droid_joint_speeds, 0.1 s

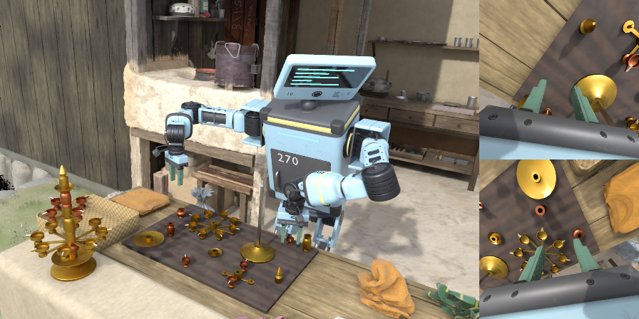R joints 101 89 -85 122 89 -88 -129, 352 -442 237, 0 0 -100, -31 -95 0, 50. L joints 109 25 -116 126 75 -69 -52, 319 85 125, 0 0 -100, 42 -91 1, 46. Torso joints 468. Base. Camera 1514 575 900, -80 -49 -34, -53 84 5

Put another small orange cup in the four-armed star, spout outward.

[0.00, 0.01, 0.00, -0.01, 0.00, 0.01, -0.02, 0.54, -0.16, -0.23, 0.02, 0.43, -0.32, -0.17, 0.82, 0.59, 0.000, 0.000, 0.000, 0.00]
